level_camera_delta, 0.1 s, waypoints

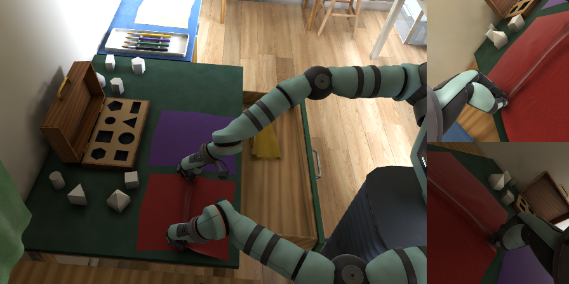R -26 907 623, -1 100 0, -100 -1 9, 0, tips 9 39 102, 17 35 103, 3 50 104. L -45 905 413, -1 100 0, 100 1 -9, 0, tips 14 -28 104, 18 -38 104, 4 -34 104. Base. Camera 1728, 4 76 65, 100 -5 0

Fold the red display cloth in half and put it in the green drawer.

R500502500500500500500t504501502i501503501m500495501 L499501500500500500500t505460475i496526482m501511492 B500500500
